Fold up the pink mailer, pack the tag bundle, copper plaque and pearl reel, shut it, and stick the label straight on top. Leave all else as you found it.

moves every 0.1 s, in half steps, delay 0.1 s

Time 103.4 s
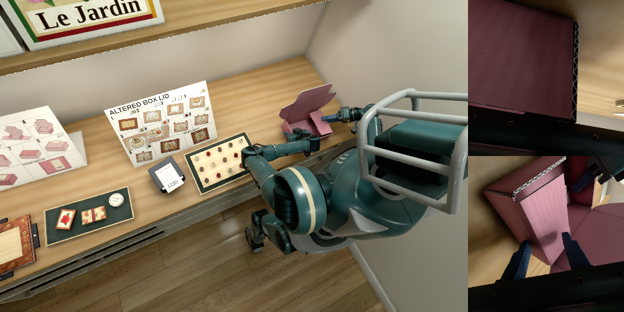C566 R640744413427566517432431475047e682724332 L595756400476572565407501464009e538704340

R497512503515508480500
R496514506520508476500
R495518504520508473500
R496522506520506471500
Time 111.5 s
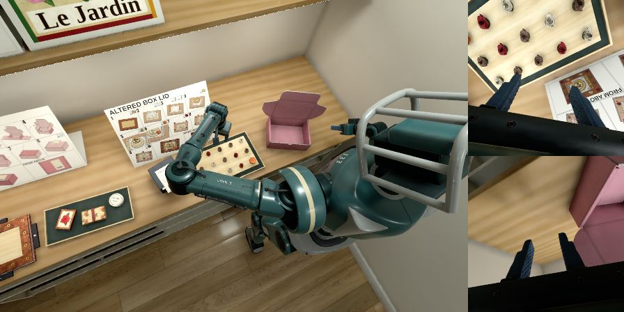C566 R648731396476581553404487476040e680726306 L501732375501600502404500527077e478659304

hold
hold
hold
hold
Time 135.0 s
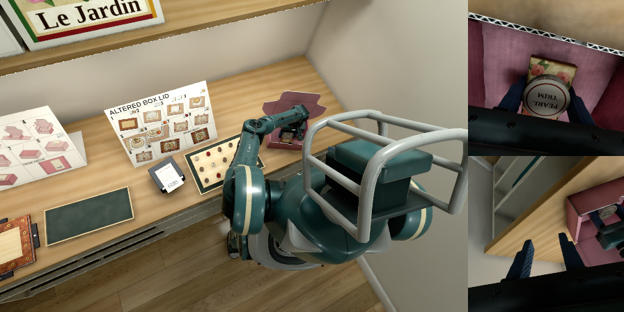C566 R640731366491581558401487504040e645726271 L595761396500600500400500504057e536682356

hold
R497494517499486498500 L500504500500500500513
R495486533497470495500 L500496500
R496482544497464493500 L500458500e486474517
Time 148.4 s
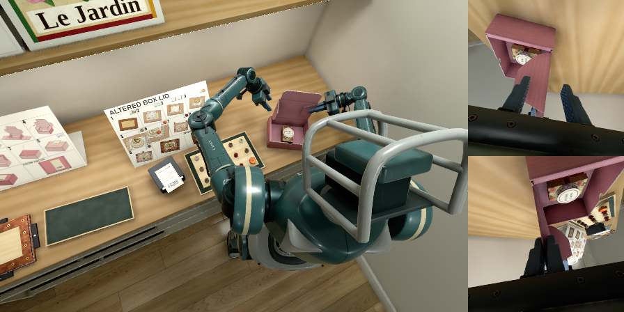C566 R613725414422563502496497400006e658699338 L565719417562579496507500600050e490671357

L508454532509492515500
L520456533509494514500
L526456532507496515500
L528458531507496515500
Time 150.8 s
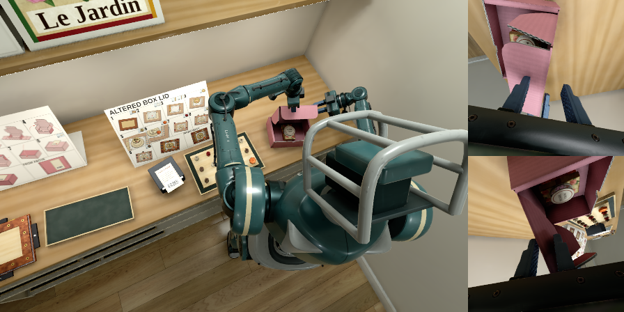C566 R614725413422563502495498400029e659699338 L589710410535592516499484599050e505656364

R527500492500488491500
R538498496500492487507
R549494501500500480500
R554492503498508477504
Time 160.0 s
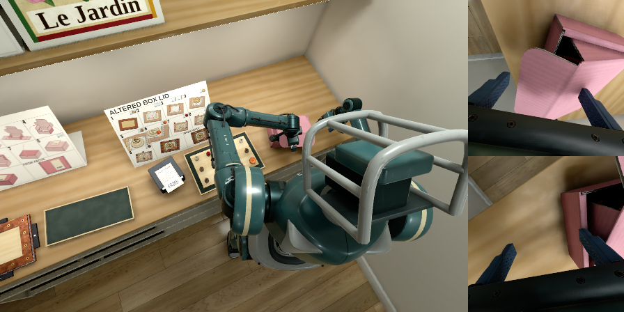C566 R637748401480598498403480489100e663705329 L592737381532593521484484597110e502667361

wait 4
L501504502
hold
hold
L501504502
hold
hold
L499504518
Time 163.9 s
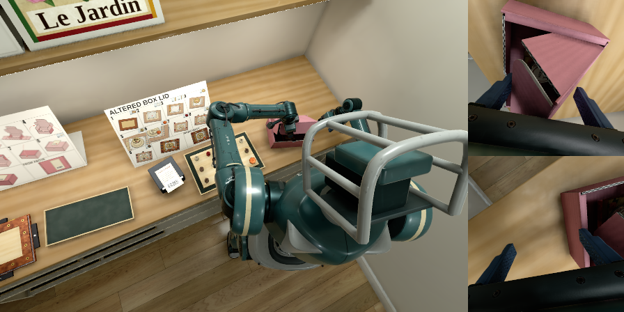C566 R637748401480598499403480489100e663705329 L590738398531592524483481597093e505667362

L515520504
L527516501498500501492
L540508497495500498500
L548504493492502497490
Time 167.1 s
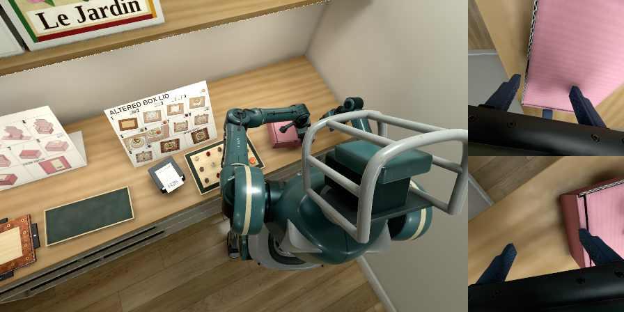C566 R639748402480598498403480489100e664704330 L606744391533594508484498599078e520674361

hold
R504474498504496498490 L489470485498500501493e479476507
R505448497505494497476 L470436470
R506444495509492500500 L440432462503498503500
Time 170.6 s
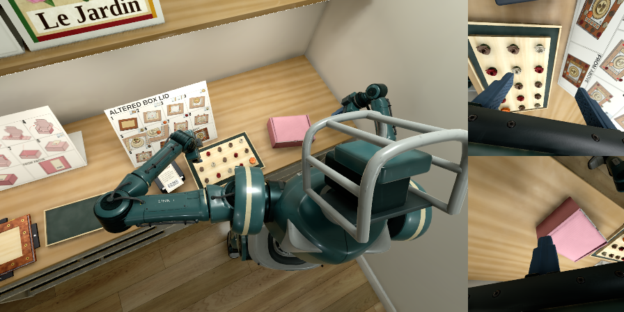C566 R641723406466594506459491409000e674694332 L483727358517594531471475592099e441651279

hold
hold
B499499504
B495496517
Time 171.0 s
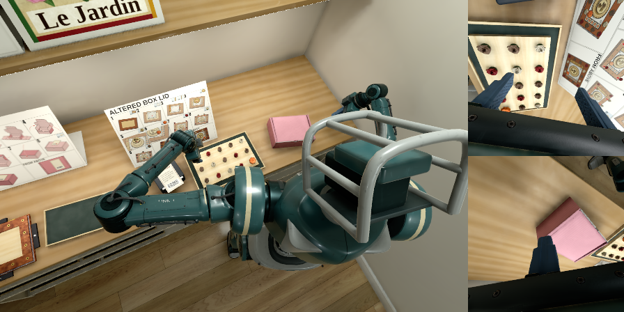C566 R642723406466594506460491409000e674694332 L483727358517594531471475592099e441651278

L500500500 B490493535
B485489551
B482487562
B480485566
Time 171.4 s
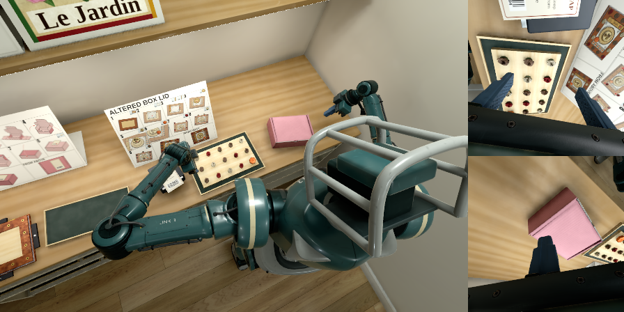C566 R630723408466594502470491405000e671694337 L477727343514594532461475589099e443651263

B481486564
B483488556
B488491543
B493495525
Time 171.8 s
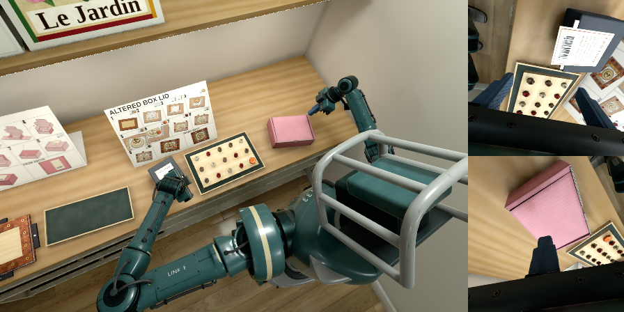C566 R611723407466594496487491401000e664694346 L472727317508594535446475580099e453651231

hold
hold
hold
hold
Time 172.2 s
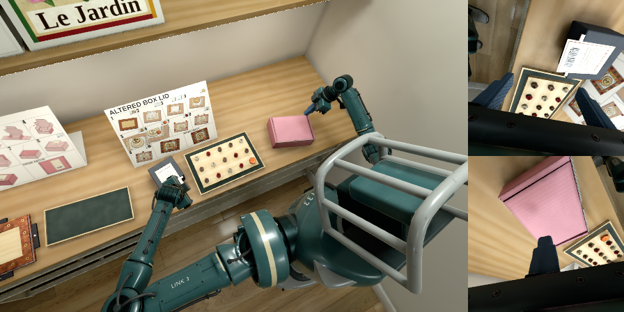C566 R608723407466594495490491401000e661694348 L472727314507594535444475579099e456651224

hold
L479504521
L459510541
L449512552
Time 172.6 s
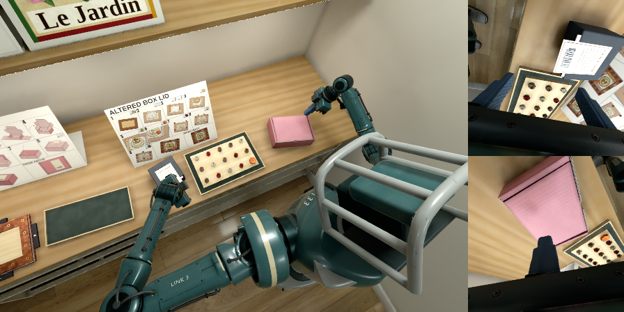C566 R608723407466594496490491401000e661694348 L469727316507594535444475579099e456651226

L449512552
L449510552503500501500
L454510548
L470506531
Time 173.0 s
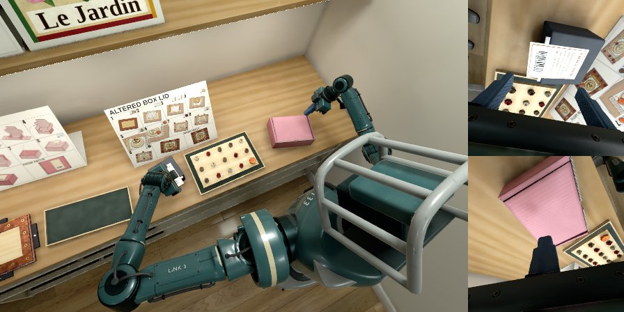C566 R608723407466594495490491401000e661694348 L458730327507593535444475579099e452652236

hold
hold
hold
hold
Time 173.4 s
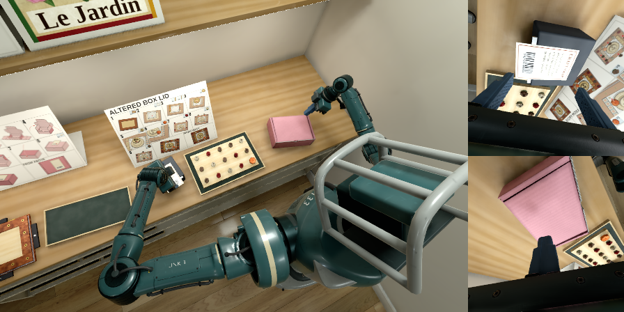C566 R608723407466594495490491401000e661694348 L456730329507593535444474579099e451653240

L499522498503500503500
L501542497506500504500
L503548497507500506500
L502542499507500506500
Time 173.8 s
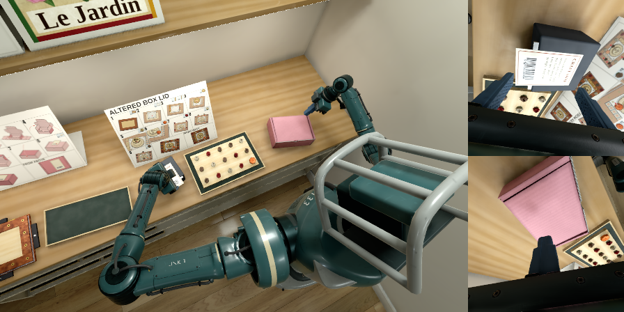C566 R608723407466594495490491401000e661694348 L456736329505592538444471578099e451653240

L499536503506500504500
L494532507504500505500
L493530508504500505500
L494524507503500503493
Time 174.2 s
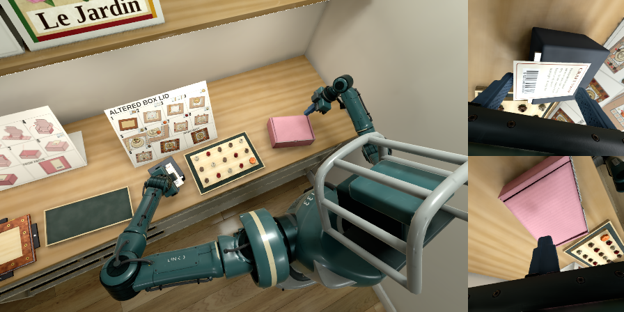C566 R608723407466594495490491401000e661694348 L456743330502591541446466577099e451654242

L499502503
L503482497499500498480
L502470495497500497500
L503472497497500497482
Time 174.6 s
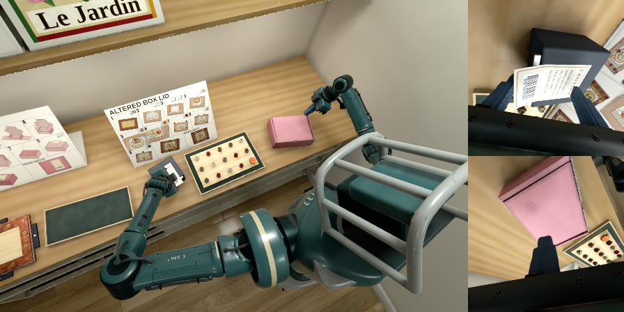C566 R608723407466594495490491401000e661694348 L455743330502591542445466576079e451655243

L503478497494500496500
L502480499494500496483
L499482503494500496500
L499486503496500495483
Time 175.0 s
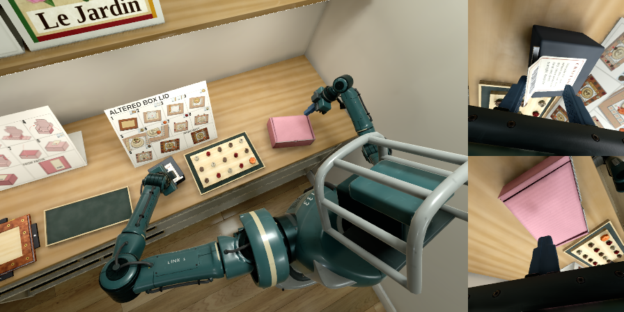C566 R608723407466594495490491401000e661694348 L456738330504592538445470578053e451654241

L498490505496500495500
L497494503497500497483
L501500497
L507504490498500501483
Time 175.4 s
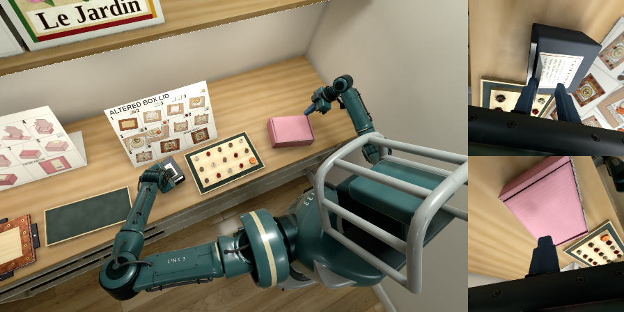C566 R608723407466594495490491401000e661694348 L455736330507593536444474578027e451654242

L509506487
L509504487500500500482
L508504488
L508504488
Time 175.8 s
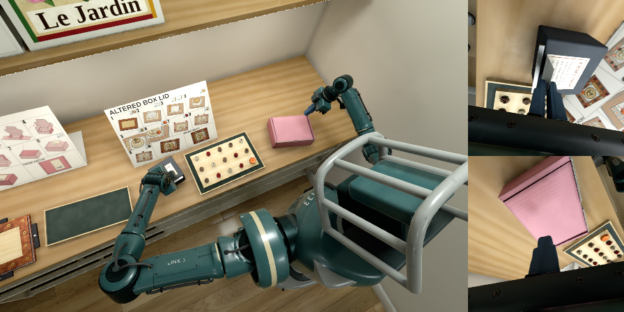C566 R608723407466594495490491401000e661694348 L457737327507593535444474579003e451653241

hold
hold
hold
R506518528 L494484507
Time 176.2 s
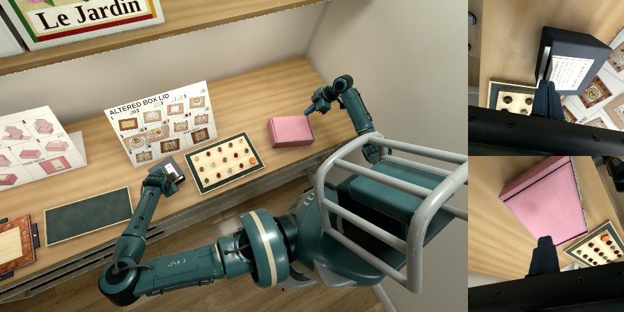C566 R608723407466594495490491401000e661694348 L458737326506593535444474578000e451653240

R513534551500502500500 L491466513
R510528541 L490450520
L493444519500500500500
R501500502 L499436518
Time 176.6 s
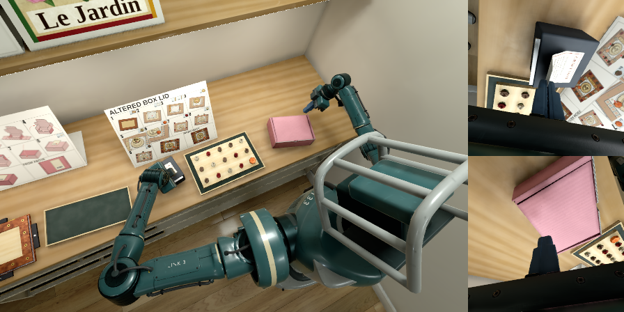C566 R610728414466594495489491401000e659693350 L456730329506593535444474579000e451653239

L503430521
L512426525
R501500502 L526428528
L556454536505504502500
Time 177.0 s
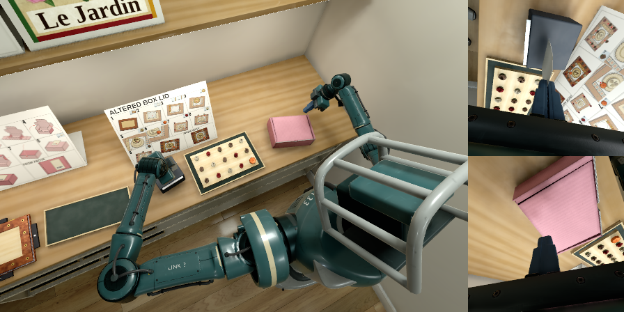C566 R610728414466594496489491401000e659693350 L458715334506593535444474579000e451652240

L584484543511508504500
L600502549513510505500e492500550
L604504549513510505500e493500561
L603502547512510503500e495500571
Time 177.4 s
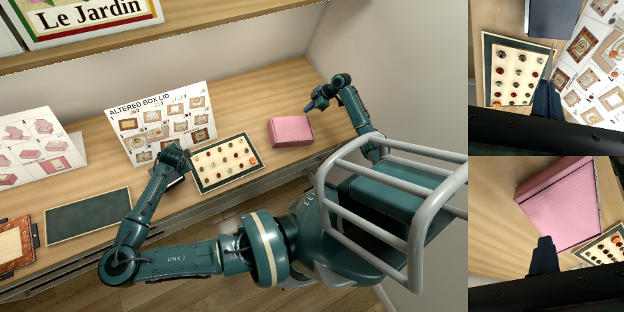C566 R610727415466594496489491401000e659692350 L475712343506591541449467579000e450652247

L603502547511510504500e499504578
L602502550513510505500e505506586
L604502549513510505500e509506591
L605502546513510505500
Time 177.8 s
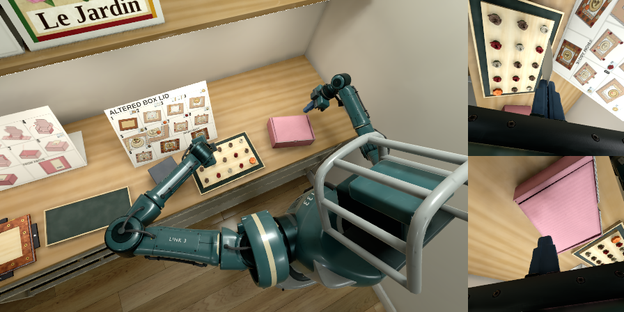C566 R610727415466594496489491401000e658692350 L497712353506587549456458580000e450653263

L603502547513510505500
L603504547512510503500
L603504547511510504500
L601504548511510506500
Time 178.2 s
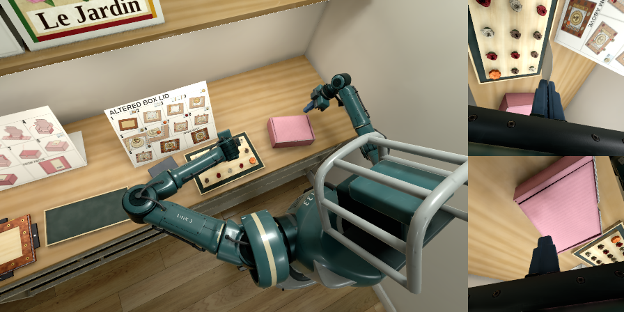C566 R610727415466594496489491401000e659692350 L518713363507583556463450579000e454655284

L601504548513510505500e560516596
L603506547513510505500e564514590
L602506545513512505500
L604508544513512505500
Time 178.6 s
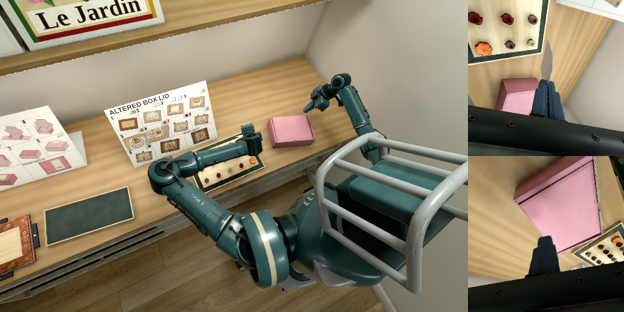C566 R610727414466594496489491401000e658692350 L540714373508578562471442576000e466659305

L603508547512510503500
L603508547512510503500
L603508547513510505500e588514556
L602508545513510505500e592510550
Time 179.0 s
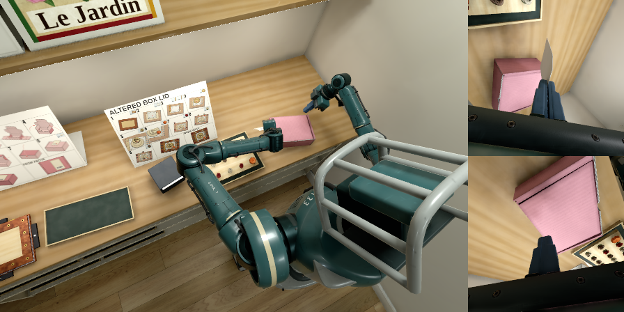C566 R610727415466594496489491401000e658692350 L561716382511573568478435573000e483664319

L602508545513510505500
L602510545511510506500
L601510546511510506500
L601508546513510505500
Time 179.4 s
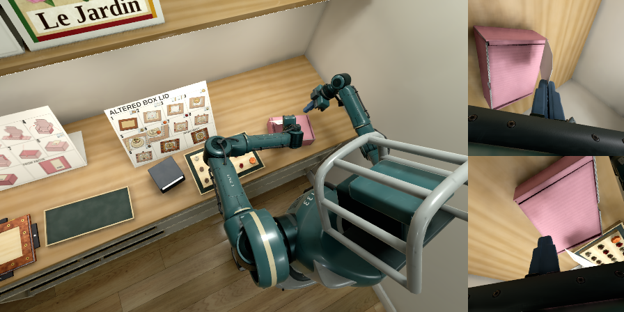C566 R610727415466594496489491401000e658692350 L583718392513567573486428568000e503667329

L594508542512510503500e594510514
L561504527e561500507
L521500512503504501500
hold
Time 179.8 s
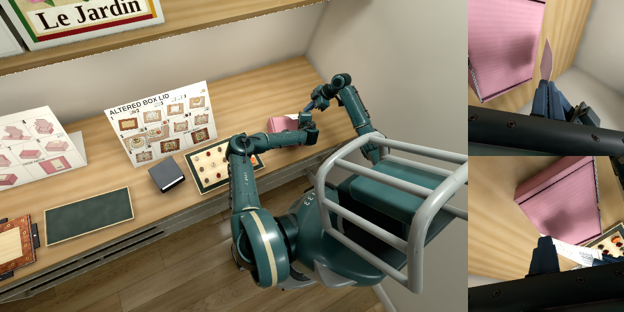C566 R610727415466594496489491401000e658692350 L599719399515562577491424564000e521669332

hold
hold
hold
R490506498 L499514494
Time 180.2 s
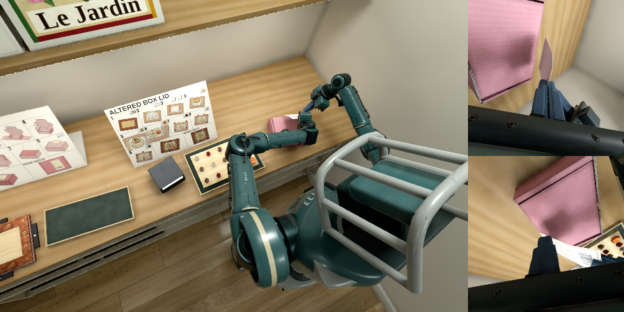C566 R610727415466594496489491401000e658692350 L599719399516562577491424564000e521669332

R480512496 L500526487500498500500
R475516494 L501530488
R477516493 L503526492
R477516493 L501526488
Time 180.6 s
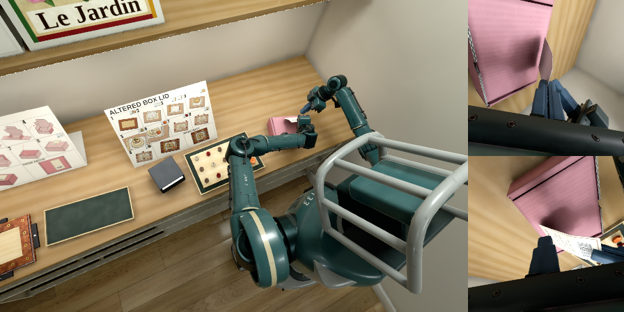C566 R606730414466594496489491401000e657693350 L599724398515562577491424564000e522671331

R477516493 L502526479
R477516493 L502526477
R477516493 L502526481
R478516495 L502528486
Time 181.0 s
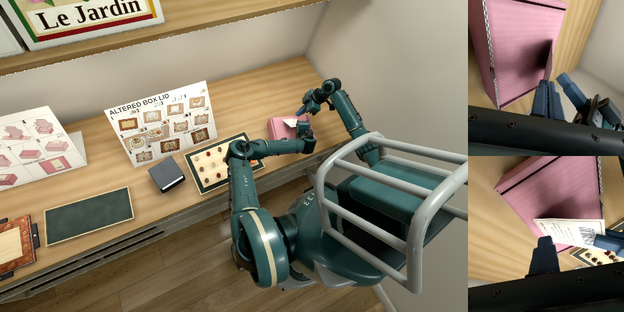C566 R601733412466594496489491401000e655695349 L599729394515562577491423564000e522675330

R477516493 L501528488
R477516493 L502528490
R478516495 L500528491
R486522498 L501526493
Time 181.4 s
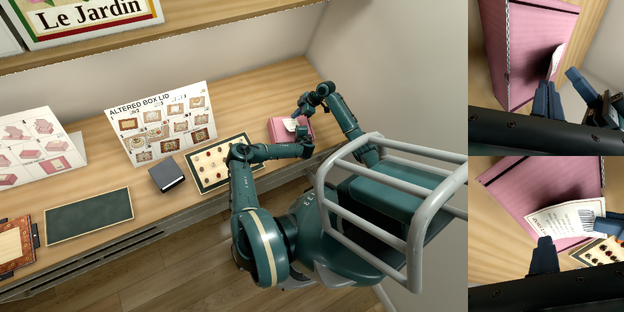C566 R597737411466594496489491401000e652697349 L600735391515562577491424564000e522678329

R495528498 L500524496
R500528500 L501516497
R500526500 L500506500
R500524500
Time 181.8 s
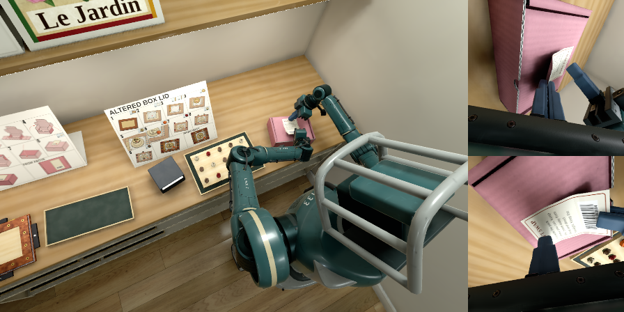C566 R595742411466594496489491401000e651698348 L600739391515562577491424564000e523681328

R500520500
R501512502
hold
hold
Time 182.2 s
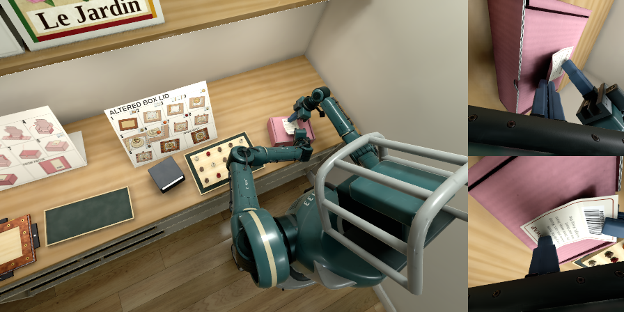C566 R595744410465594496489492401000e650699348 L600739391515562577491423564000e523681328

R500510500499500498500
R500512500
hold
hold
L500498500500500500512
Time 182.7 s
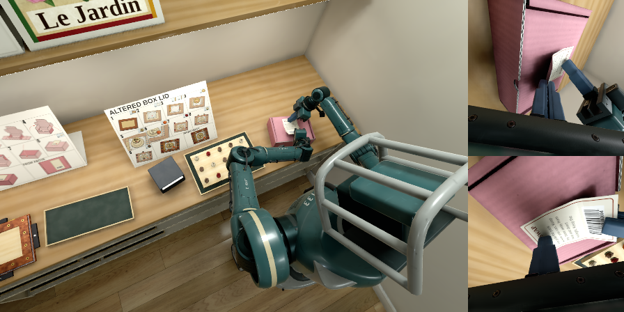C566 R595744410466594496489492401000e650699348 L600739391515562577491423564000e523681328

L501496497500500500515
L503492483e497492503
R502508499 L497490466
R503490497 L470486459
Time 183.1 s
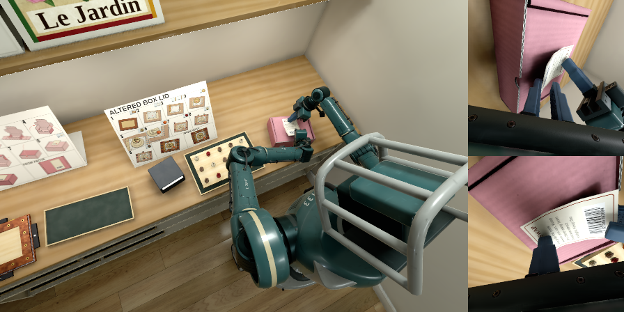C566 R595744410466594496489492401000e650699348 L600738389516562577491423563015e523681328

R503472488 L437482463500500500505
R505472467 L411476471e408478492
R507488448 L400472478500500500510e401468486
R506510455 L396464484e399460481
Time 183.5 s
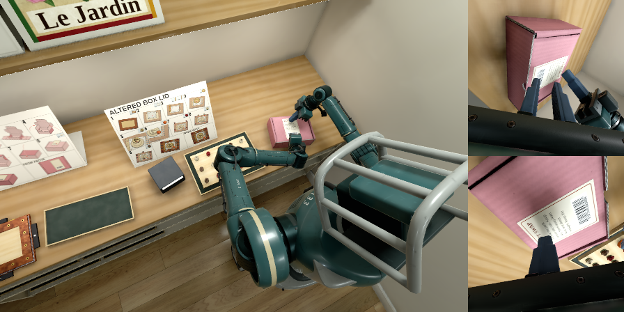C566 R596741407466594496489492401000e653700346 L589734381516562577491423563020e510678327

R504520476 L399454487498500501513
R500524491 L414434489
R499522498 L433422494
L463444495
